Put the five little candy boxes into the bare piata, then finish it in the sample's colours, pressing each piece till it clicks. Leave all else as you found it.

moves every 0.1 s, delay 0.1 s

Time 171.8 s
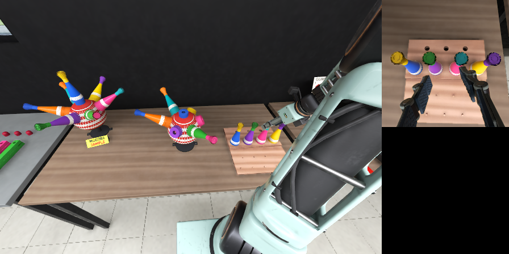C545 R601623366491587549595492531058e555509286

R519543510505499506500
R508543517505499506500
R500533517504499505500
R496521513503500503500
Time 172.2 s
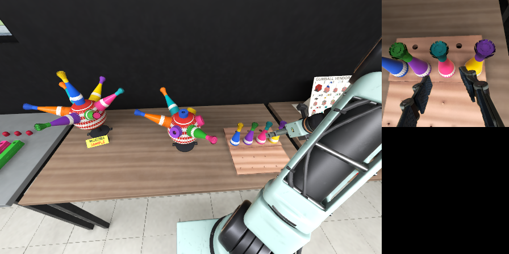C545 R607639371483582554595499532058e571520295

R496510507
R498503503
R500500500500500500500
R500500500
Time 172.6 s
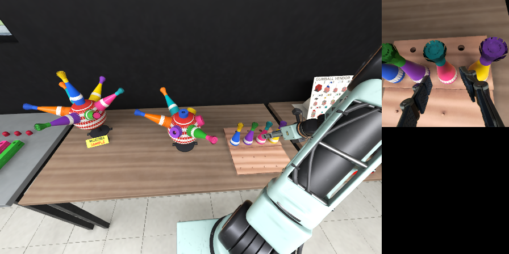C545 R606643374482581556595500532058e574522297

hold
R499501500
R498506504
R497512508
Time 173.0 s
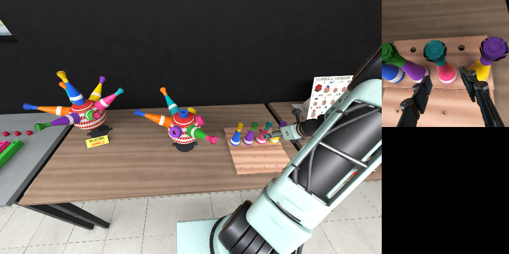C545 R605644374481581556595500532058e574522297

R496515511
R496515512
R496514510
R497511508500500500481
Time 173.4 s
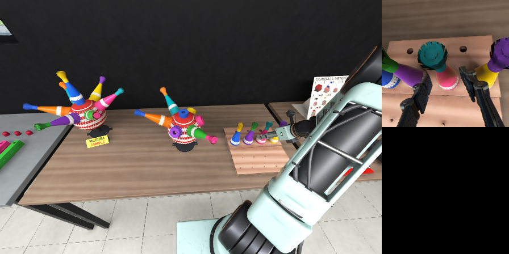C545 R604651379481581555595500532058e577527301

R499506505
R499503502
hold
hold
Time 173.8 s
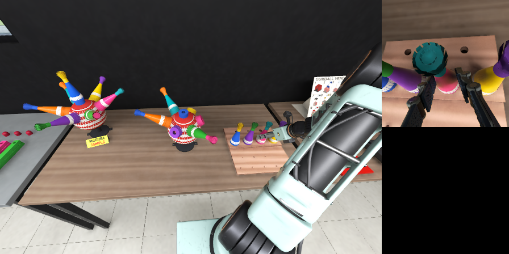C545 R604652380481581556595500532042e578528302

R499489500500500501500
R499477498500501502500
R500468489498504506500
R498464478497507511500
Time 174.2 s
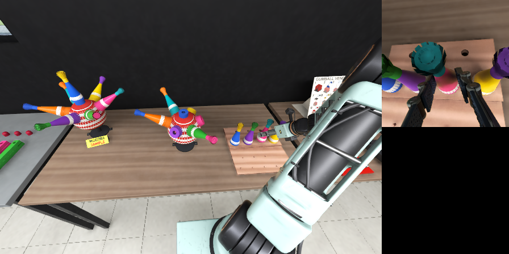C545 R603644378479581555596504529041e574523299

R493464471496509514500
R487466468495510515500
R480468471495510515500
R472470475495510515500
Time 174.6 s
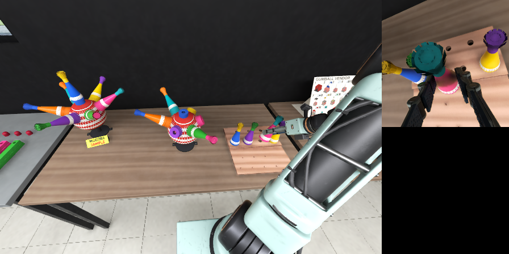C545 R597629366471579554596526514041e566515290

R465473482494510516500
R459476490494509516500
R456479498493509515500
R456481505493509515500
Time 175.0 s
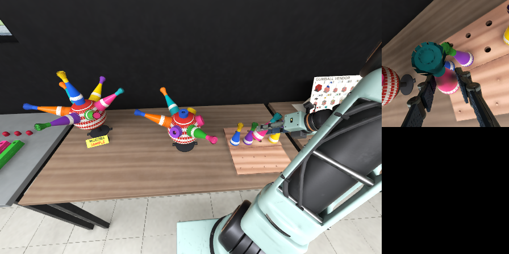C545 R578617361460576552587550494041e555508283

R455482512493509515500
R458485517493509515500
R458486522492509515500
R460488525492508515500
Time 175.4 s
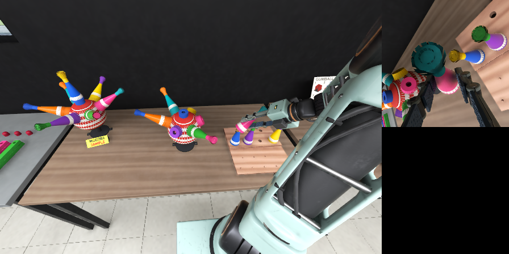C545 R562611368452572550574564479041e549507281

R460490527492509515500
R461495526492509515500
R460500522492508514500
R462504518493507513500
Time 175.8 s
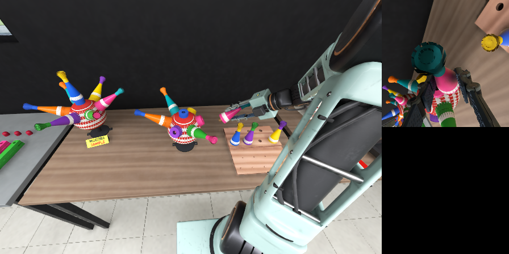C545 R544609379443567547555574461041e548508287

R470506510494506510500
R481506504496504506500
R490503501498502503500
hold
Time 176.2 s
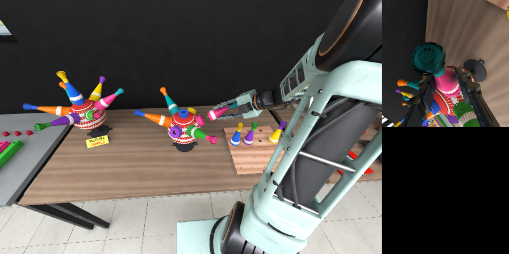C545 R535611382439564547544576453042e548509290

hold
hold
R494503498501501501500
R488506496
R487507496
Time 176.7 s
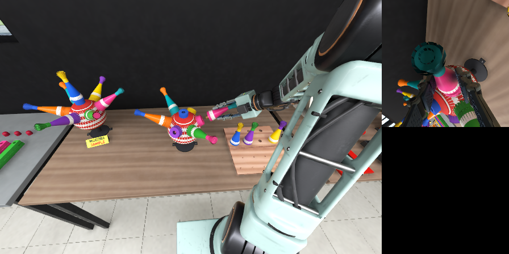C545 R533612381439563548543577453042e547509289

R489506498
R489505499
R488506499
R488506499
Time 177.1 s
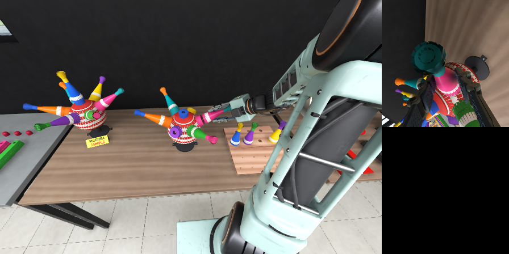C545 R527615380439563548543577453042e546509290

R490505499
R489505498
hold
hold
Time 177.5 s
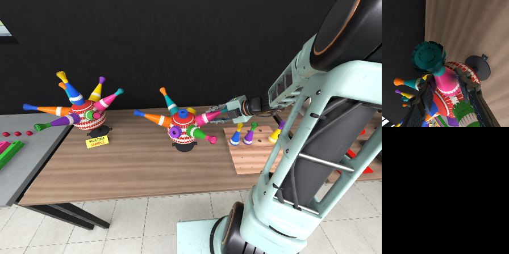C545 R526615380440563549543577453042e545508289

hold
R495502499
R499500499499499500516
R500500499
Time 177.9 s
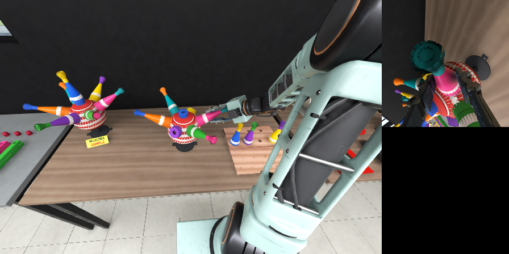C545 R526615380440563549543577453044e546508289

hold
hold
R502499499
R507493495501499499500
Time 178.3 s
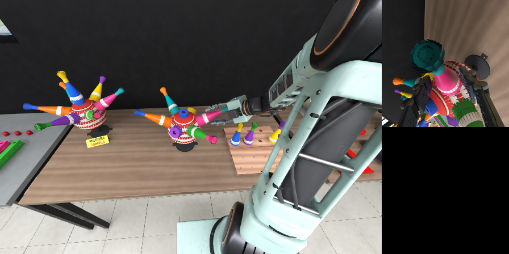C545 R527615380440563548543577453058e546508289

R514486490502499498500
R523481483504498496500
R530481477506496494500
R538487474508495491500
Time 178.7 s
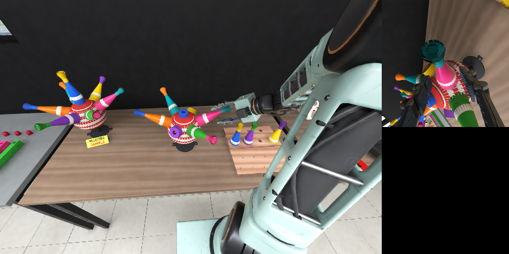C545 R538607371443564551551577461058e544505281

R542497474510494489500
R543507475510493488500
R545513477510492488500
R546518481510492487500
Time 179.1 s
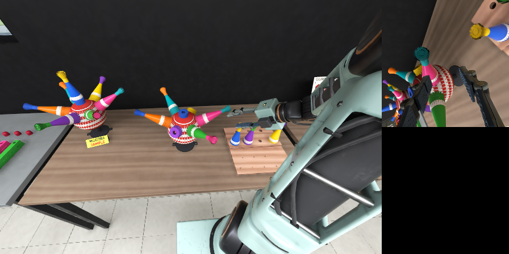C545 R555609362448565555565572477058e546505277

R546520485510493487500
R545520490509493487500
R546521494509493486500
R548521500509493486500
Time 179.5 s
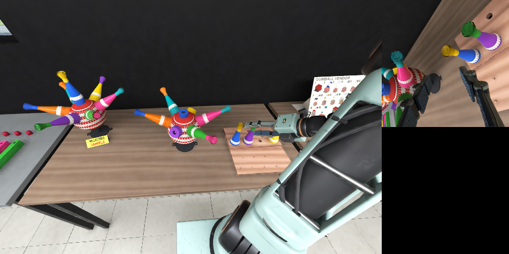C545 R575618357455566560580559495058e556508282

R548520504509494486500
R547520507509494486500
R547520509509493485500
R546520510508494486500
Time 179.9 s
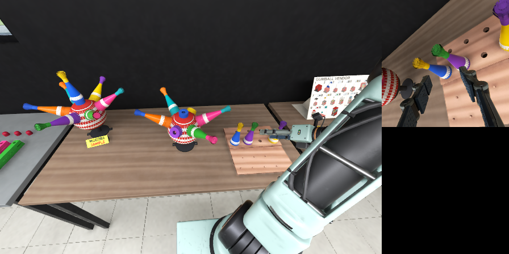C545 R596626359462566564590541512058e569516288

R546521511508494485500
R544521512508494485500
R544522513508494485500
R540523515507494486500
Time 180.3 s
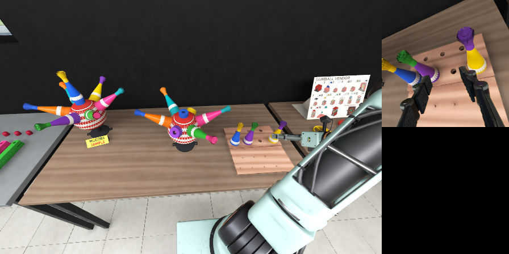C545 R616636364469566569595518525058e583526293

R533523517507495487500
R520520517506497489500
R509514514503498492500
R502507508501499496500
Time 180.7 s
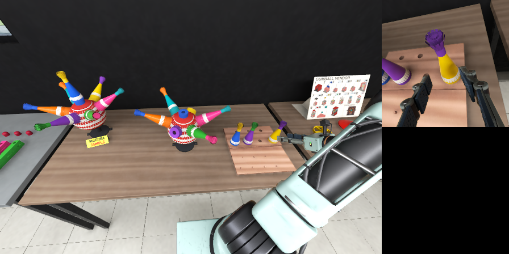C545 R626645371474564572595501532058e590535296

hold
R499500501
hold
hold
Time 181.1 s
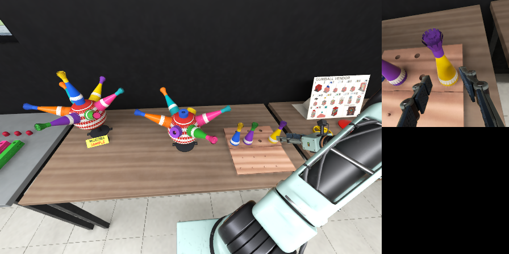C545 R626645372475565572595500532058e590535296

hold
R498504505
R496509511
R495513515
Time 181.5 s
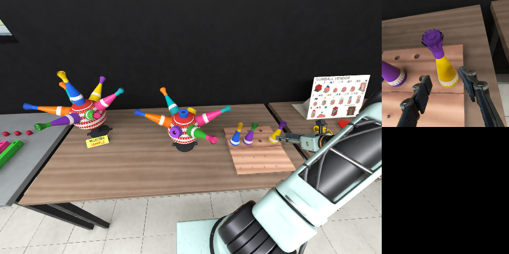C545 R625647374475564572595500532058e591536298

R495513515
R496511512
R496509510500500500482
R498505506
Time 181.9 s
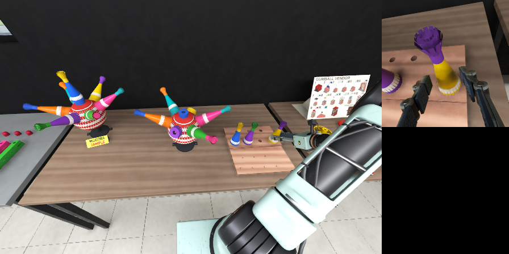C545 R623652381475564572595501533053e592540301

R499502503
hold
hold
hold
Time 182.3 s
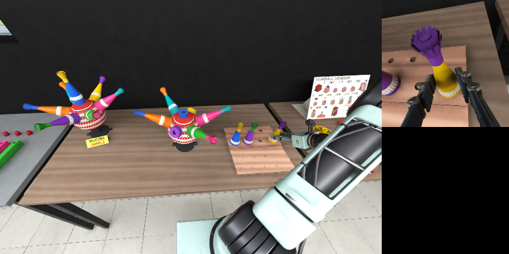C545 R623653381475565572595500532042e592541301

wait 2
R500490500
R498479501499500501500
R487473507495499503500
R475472515492497506500
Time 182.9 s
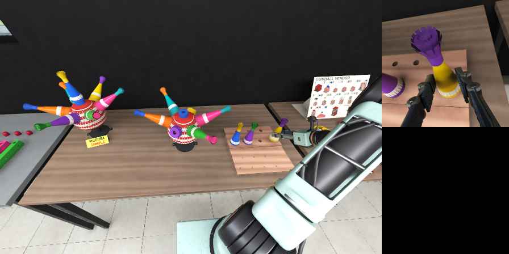C545 R619643383472567569594505533042e588536302

R466474521490497507500
R462477523489497507500
R458479523489497507500
R457480523489497507500
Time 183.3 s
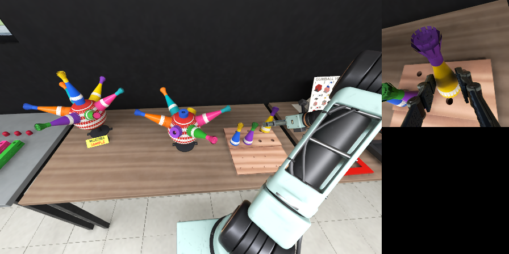C545 R604634392463573557592519535042e576531307

R458482521490497507500
R456483521491497507500
R455485518491498507500
R453485516491498506500
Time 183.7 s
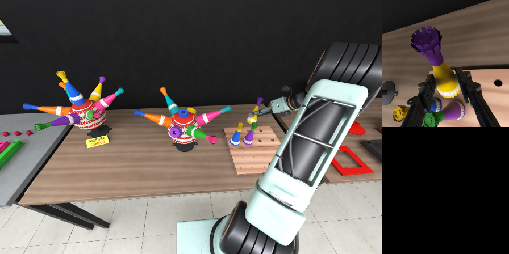C545 R583626401452577542587535534042e567530313

R453485514491498506500
R452487513492498507500
R451488513492497507500
R452488513491497506500e482506514
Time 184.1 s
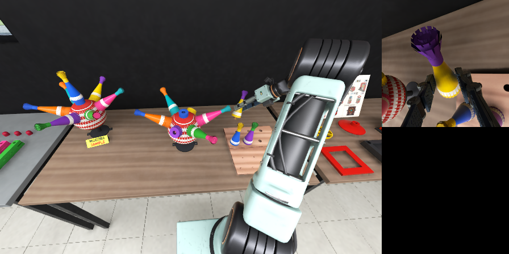C545 R561620407444577530582548532042e560530318

R451487514491497506500
R451487514491498507500
R452488514490498507500
R453488514490497507500
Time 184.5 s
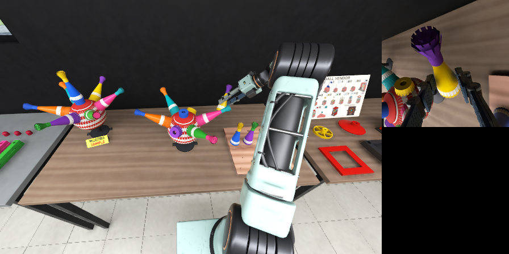C545 R543615412437575518577558527042e553534325

R451488514490497508500
R451489512489497508500
R453491509489497508500
R457494505489497508500
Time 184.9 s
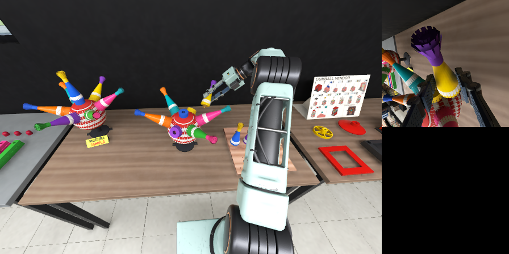C545 R519610418427569500567571519042e548544334

R467498499491498507500
R479502494494499505500
R491501495
R498500498
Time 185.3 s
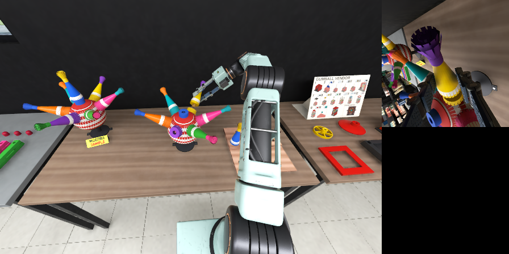C545 R512610417424564494563576514042e546549337

hold
hold
R499503496
R498507491
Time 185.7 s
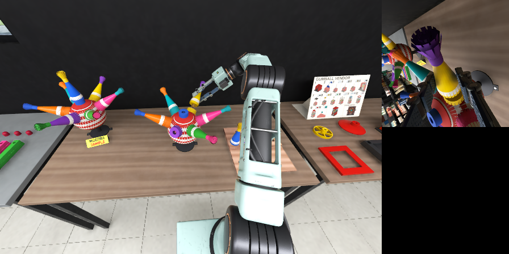C545 R511611415423564494563577514043e546548336

R497507489
R496506489
R496505490
R495506489499499500500
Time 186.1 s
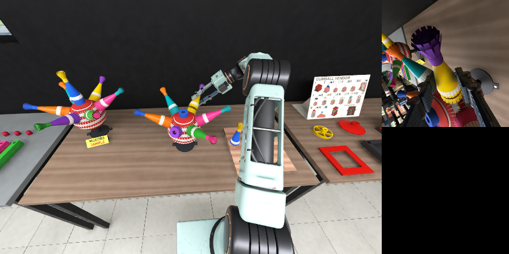C545 R510613411423564495563577514043e545543333

R493508489e493495498
R495506491
R495506490
hold
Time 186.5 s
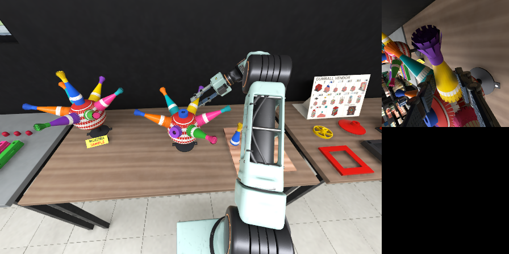C545 R509614409423564496563577514043e544540332

hold
R497503496
R499501499498498499516
R499501500
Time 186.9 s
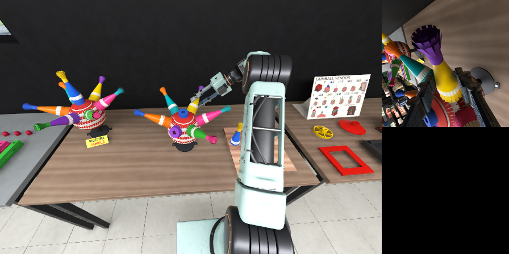C545 R509614410423564494563576514050e544541333

R500500501499499500500
hold
R502499500
R508493501502499500500
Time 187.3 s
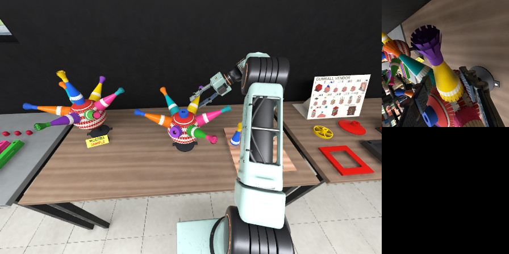C545 R509614410423564493563577514059e544542333

R518485502504498501500
R529477501506497502500
R538471500508496502500
R543470497511494502500
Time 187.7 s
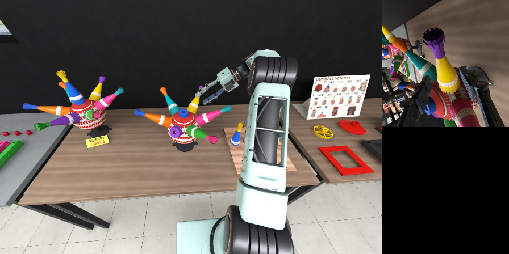C545 R521605410422563496560576524059e550542332

R545473492513493503500
R545478485513493503500
R544483479513493503500
R543490472513493503500
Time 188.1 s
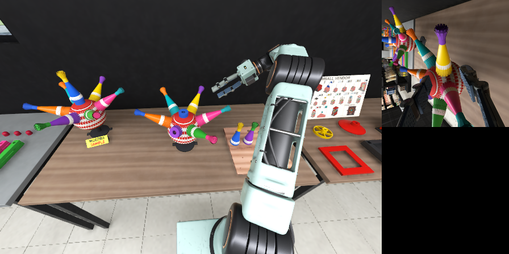C545 R543594402420559501553571547059e561538326

R540498467512494502500
R538505462512494502500
R535510459512494502500
R531515460511494501500
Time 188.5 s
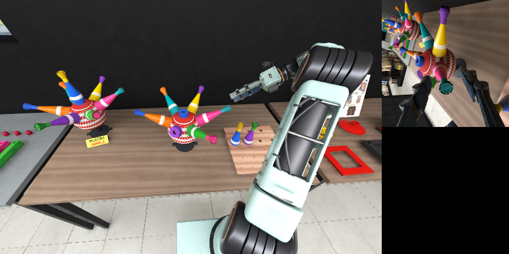C545 R559597386417556505546562564059e568532315

R529519460511494501500e511493484
R529523460511494501500
R528525462511494501500
R529529464511494501500
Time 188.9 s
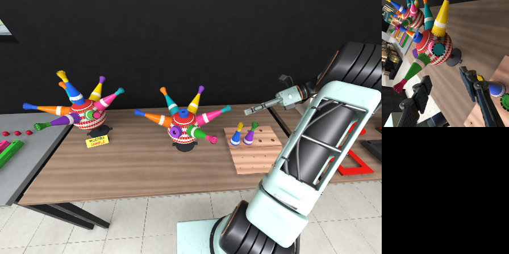C545 R570606370416554508540551576059e574530308

R530532468511495500500
R531535474511495500500
R531537480512494501500
R532541492513494501500
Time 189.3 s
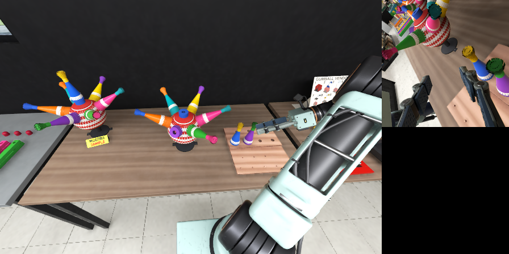C545 R583620358414551511533537587059e586537305

R532542504513495500500
R529539518514495500500
R524535529514495500500
R517532535514496500500
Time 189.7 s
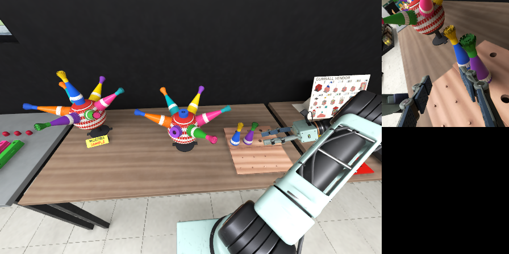C545 R596638365413547514525518595059e599559309

R509528536514496500500
R499521528512497500500
R492514519509498500500
R493506509
